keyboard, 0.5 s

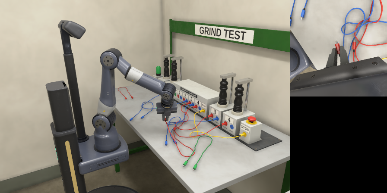R 86 649 1280, -5 90 42, 99 1 10, 11. Base. Camera 1581, -2 37 93, 100 5 0

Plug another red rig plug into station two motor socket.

> a12 r66 w101 k1 e16 x11
